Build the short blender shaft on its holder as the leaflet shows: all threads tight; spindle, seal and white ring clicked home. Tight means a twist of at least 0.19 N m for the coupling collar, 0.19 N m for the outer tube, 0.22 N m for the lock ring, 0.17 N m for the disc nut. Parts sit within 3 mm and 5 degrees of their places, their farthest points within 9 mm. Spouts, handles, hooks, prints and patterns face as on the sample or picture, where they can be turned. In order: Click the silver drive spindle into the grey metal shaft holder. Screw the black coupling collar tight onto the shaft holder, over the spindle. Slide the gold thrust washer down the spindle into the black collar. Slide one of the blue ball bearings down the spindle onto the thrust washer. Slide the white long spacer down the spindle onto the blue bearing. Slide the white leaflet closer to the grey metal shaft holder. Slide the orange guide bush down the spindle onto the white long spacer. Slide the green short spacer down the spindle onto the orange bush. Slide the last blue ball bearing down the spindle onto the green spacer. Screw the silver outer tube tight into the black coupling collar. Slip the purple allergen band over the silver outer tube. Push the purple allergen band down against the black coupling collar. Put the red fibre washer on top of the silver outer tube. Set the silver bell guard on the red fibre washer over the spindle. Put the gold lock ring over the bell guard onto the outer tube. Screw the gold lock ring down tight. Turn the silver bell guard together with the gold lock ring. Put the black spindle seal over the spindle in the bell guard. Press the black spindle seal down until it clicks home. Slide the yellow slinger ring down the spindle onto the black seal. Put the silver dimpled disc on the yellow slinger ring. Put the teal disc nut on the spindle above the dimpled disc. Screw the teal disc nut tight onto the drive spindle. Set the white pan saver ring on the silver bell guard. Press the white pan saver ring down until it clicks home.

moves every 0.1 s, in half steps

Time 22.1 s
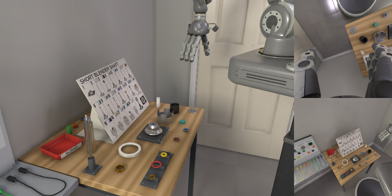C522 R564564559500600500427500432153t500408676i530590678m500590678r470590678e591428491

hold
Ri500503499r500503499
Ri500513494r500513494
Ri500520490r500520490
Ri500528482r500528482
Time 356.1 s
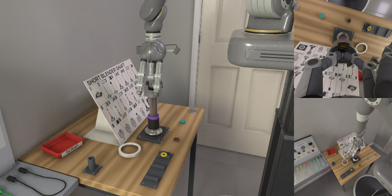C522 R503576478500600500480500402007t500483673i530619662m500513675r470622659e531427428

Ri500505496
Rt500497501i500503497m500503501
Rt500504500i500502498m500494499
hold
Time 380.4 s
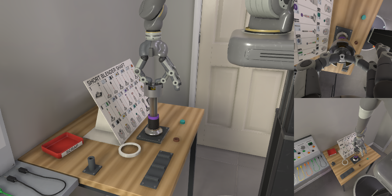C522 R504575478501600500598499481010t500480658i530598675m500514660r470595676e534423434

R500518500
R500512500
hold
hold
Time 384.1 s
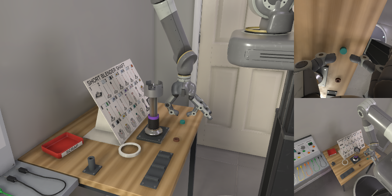C522 R539626504500600500598500480035t500470658i530625657m500528660r470625657e507467479

R504518500
hold
hold
hold
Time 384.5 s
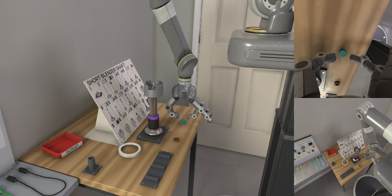C522 R539628504500600500598500480035t500470658i530625657m500528660r470625657e506470478

R500506498
R500514498
R500520498500502500500
R500524498
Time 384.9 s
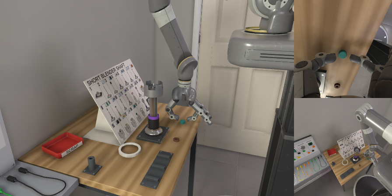C522 R539632504500600500598500479035t500470658i530625657m500528660r470625657e505473478

R500520500
R500512500
R500506500
hold
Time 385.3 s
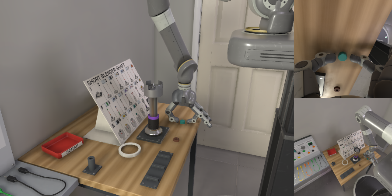C522 R539634504500600500598500479035t500470658i530625657m500528660r470625657e504476478

hold
Rt500506500m500495500
hold
Rt500506500m500495500
Rm500495500
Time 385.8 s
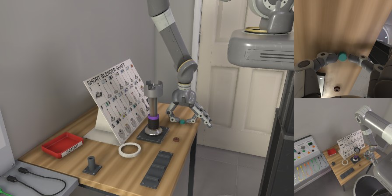C522 R539634504500600500598500479026t500475658i530625657m500524660r470625657e504476478

Rm500495500
Rt500502500m500495500
Rt500499500m500498499
Rt500500499i500496504m500496498r500495504
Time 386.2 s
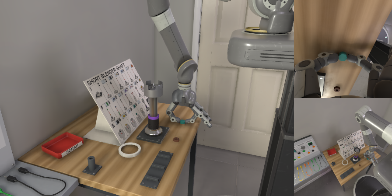C522 R539634504500600500598500479021t500476658i530625657m500520661r470625657e504476478

Rt500501498i500493506m500495497r500493506
Rt500502498i500493506r500493506
Rt500504499i500492506m500495498r500492506
Rt500504499i500492506r500492506
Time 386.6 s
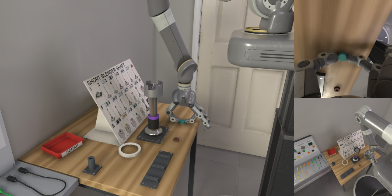C522 R539634504500600500598500479020t500476657i530617663m500519659r470617663e504476478

Ri500492506r500492506
R500498500t500504499i500492505r500492505
R500488500i500492505r500492505
R498474500i500492505m500495498r500492505
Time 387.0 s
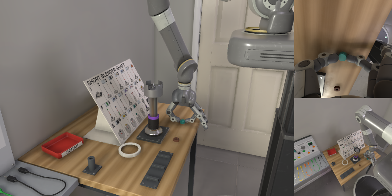C522 R539633504500600500598500479018t500477657i530607670m500518659r470607670e504475478

R488454497i500492505r500492505
R477434492t500503499i500493504m500495499r500492504
R465420491r500495502
R459418490t500504498r500497501
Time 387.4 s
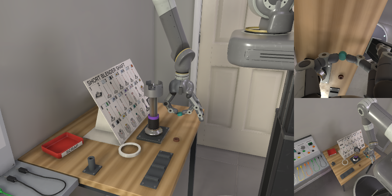C522 R534619502500600500598500479018t500477658i530599675m500518660r470598675e509458476

R463430493i500498501m500494498r500497501e556406515
R471442494e561422531
R476448496e561432531
R474448496e546444500
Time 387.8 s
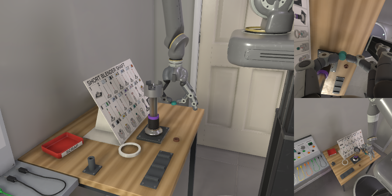C522 R527605501500600500598500479017t500477658i530598675m500518660r470595676e522440480

R474446496e522456458
R475446494500498500500e510462433
R475438492e511462419
R469424491
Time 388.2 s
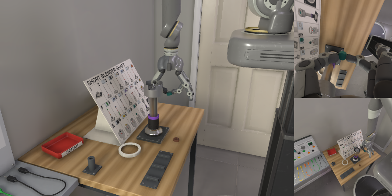C522 R521592500499600501598501480017t500477658i530598676m500518660r470595676e526430467

R464414483500500500500
R462414473
R459424461500498500500
R455442450502498502500
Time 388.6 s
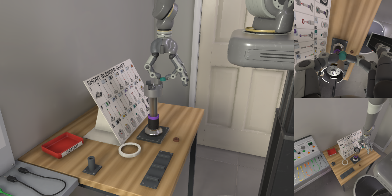C522 R513574494499600501598501480017t500477658i530598676m500518660r470595676e536420448

R456464438
R458490431
R465510443
R479518466
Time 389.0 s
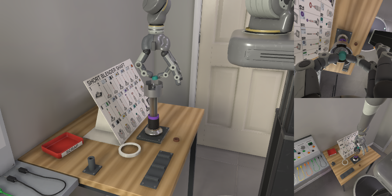C522 R505570480499600502598502481017t500477658i530598676m500518660r470595676e539419436

R491514485
R497506494
hold
hold
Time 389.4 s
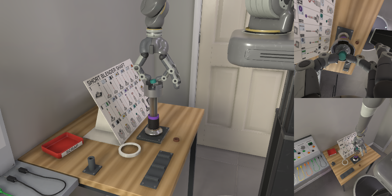C522 R503572478498600502598502481017t500477658i530598676m500518660r470595676e538420435

R500502496501500506500
R499504494503498512500
R501504494503498514500
R504504496503500512500
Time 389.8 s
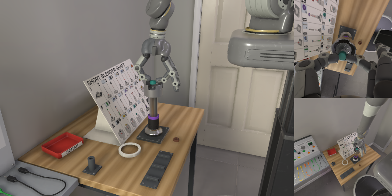C522 R503573477490599503598510482017t500477658i530598676m500518660r470595676e540418439

R502508498
R502514500
R502516500500500500500
R502518502
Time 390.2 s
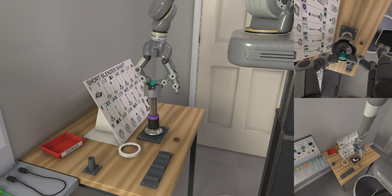C522 R503575477488599504598512482018t500477657i530598676m500518660r470595676e540417442

hold
hold
hold
R500498500
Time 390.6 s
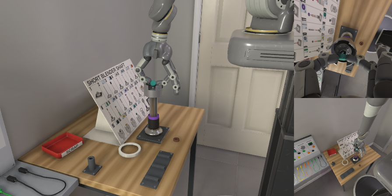C522 R503576477488599504598512482018t500477657i530598676m500518660r470595676e539418442

R500492500
R500482500
R500474500t500503500i500500499m500495498r500502499
R502476500i500504497m500496498r500506497
